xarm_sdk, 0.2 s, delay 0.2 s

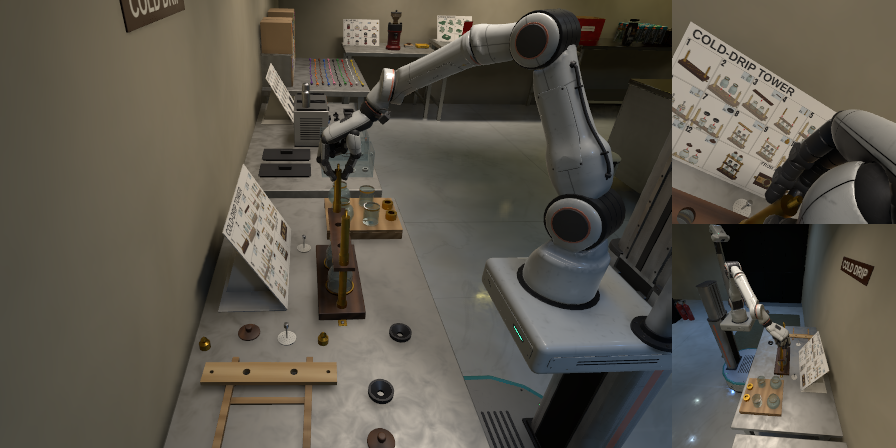R 525 -443 304, 0 1 -100, 99 -16 0, 10, tips 21 51 175, 33 82 177, 8 84 177, -14 59 80, -31 59 73. Base. Camera 618 702 840, -7 -85 -53, -100 6 3
arm.set_servo_cartesian([524.6, -443.0, 304.3, -179.8, -0.8, 80.6])
arm.set_gripper_position(65)
arm.move_thumb(21.3, 51.1, 175.3)
arm.move_index(33.2, 81.9, 177.3)
arm.move_middle(8.2, 83.9, 177.0)
arm.move_ring(-14.3, 58.7, 80.5)
arm.move_little(-31.0, 59.3, 72.8)
base.move(0.0, 0.0, 0.0)

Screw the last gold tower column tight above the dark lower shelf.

arm.set_servo_cartesian([524.7, -441.3, 304.7, -180.0, 0.2, 59.6])
arm.set_gripper_position(0)
arm.move_thumb(25.4, 80.4, 163.5)
arm.move_index(30.4, 67.0, 171.9)
arm.move_middle(7.7, 67.9, 169.8)
arm.move_ring(-14.3, 60.6, 79.8)
arm.move_little(-30.4, 59.2, 72.5)
